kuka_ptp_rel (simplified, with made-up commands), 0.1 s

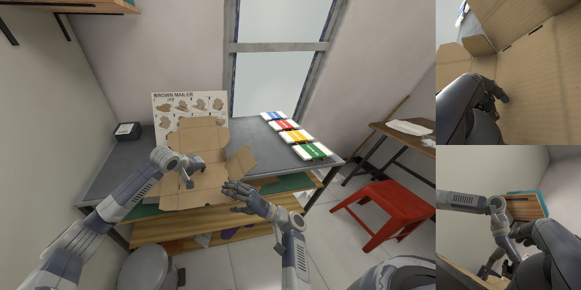R joints 69 -7 -43 94 105 -90 -91, 403 -82 866, 41 86 -29, 12 26 96, 96, tips 15 -12 123, 21 104 125, 4 106 126, -12 107 122, -28 103 103. L joints 26 56 -64 90 44 -72 -13, 559 46 843, 24 15 -96, -56 83 -1, 45, tips 14 -6 124, 15 -88 125, 6 -44 74, -10 -40 66, -21 -39 60. Torso joints 479. Base. Camera 114 -9 1354, 78 -9 -61, -11 -99 0

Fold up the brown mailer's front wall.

R: PTP_REL {A1 -0.69, A2 0.39, A3 -1.54, A4 -0.15, A5 0.55, A6 4.97, A7 -1.74}
L: GRIP(28.7)
L: SET_thumb({thumb_x -0.3, thumb_y -1.1, thumb_z 0.0})
